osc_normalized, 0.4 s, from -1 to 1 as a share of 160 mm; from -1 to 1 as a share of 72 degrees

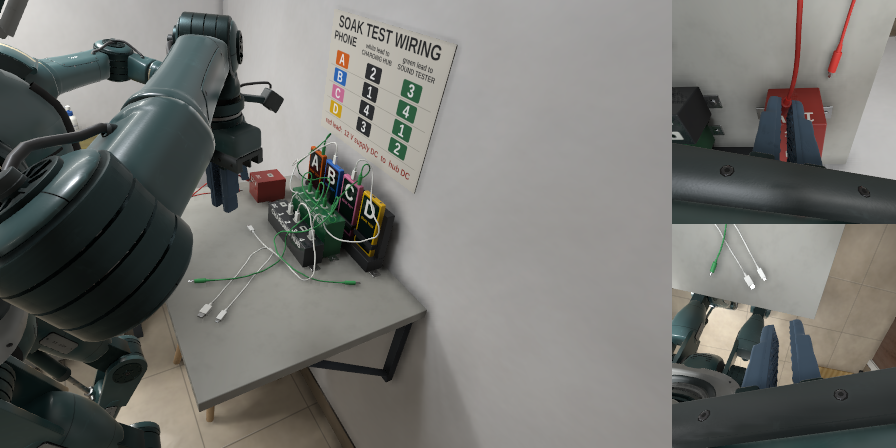R 331 -217 312, 6 3 -100, 44 -90 0, 13. L 530 260 89, 19 -5 -98, 27 96 1, 8. Base. Camera 192 -689 606, 49 68 -55, 85 -51 14

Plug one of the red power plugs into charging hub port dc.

[0.000, 0.000, 0.000, 0.000, 0.000, 0.000, 0.77, 0.024, -0.219, 0.171, 0.153, 0.252, -0.362, 1.00, 0.000, 0.000, 0.000]
